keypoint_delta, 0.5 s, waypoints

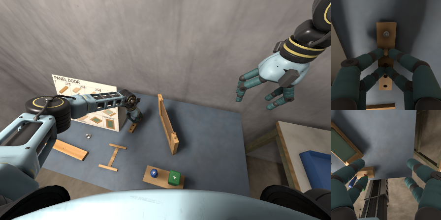R 268 271 234, 0 100 0, 94 0 -34, 68, tips 19 -42 131, 19 42 131, -19 42 131, -19 -42 131. L -195 681 398, 0 100 0, 93 0 -37, 6, tips 19 11 131, 19 -11 132, -19 -8 132, -19 6 132. Base. Head 0 55. Camera 720, 0 82 57, 100 0 0

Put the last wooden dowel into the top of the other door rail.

R500500500495500502504500499t500500500i500501500m500500500r500500500 L503476501494501502505501497t500488496i500516493m500514493r500484492 B500500500 E501500
